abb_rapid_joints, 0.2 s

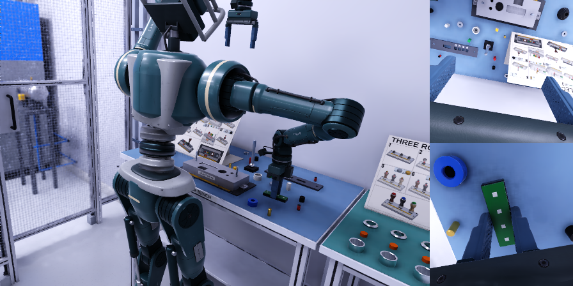R joints 80 80 -117 133 -118 65 -38, 268 -310 50, -1 1 -100, 99 12 0, 25. L joints 154 2 -114 69 -25 100 -122, 351 -22 556, 0 0 -100, 0 100 0, 110. Torso joints 490. Base. Camera -655 -759 540, 74 60 -30, 65 -76 8
T_ROB_R: MoveAbsJ [80.1,80.5,-117.2,132.5,-117.6,64.6,-38.2], vmax, fine, tool0;
T_ROB_R: g_MoveTo 24.8;
T_ROB_L: MoveAbsJ [154.3,2.2,-114.3,69.3,-24.6,100.4,-121.5], vmax, fine, tool0;
T_ROB_L: g_MoveTo 110.0;
Set_torso [490.2];
Set_base [0.0,0.0,0.0];

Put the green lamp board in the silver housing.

T_ROB_R: MoveAbsJ [81.5,73.8,-113.7,137.4,-115.6,70.5,-28.0], vmax, fine, tool0;
T_ROB_R: g_MoveTo 0.0;
